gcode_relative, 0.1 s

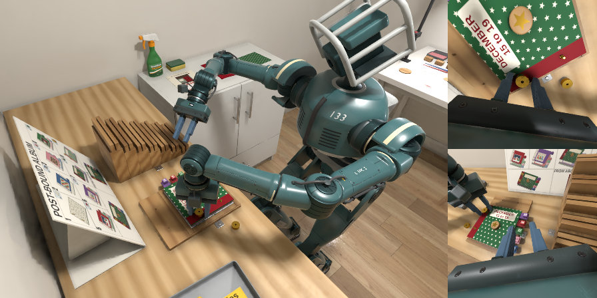R 515 -200 146, 67 46 -58, 57 -82 0, 28. L 568 23 50, 0 0 -100, -78 63 0, 36. Base. Camera 775 483 749, -39 -63 -67, -86 51 2

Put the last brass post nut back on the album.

T2 G91 G1 X-0.6 Y0.5 Z6.7 A0.0 B0.0 C0.5 S36.3
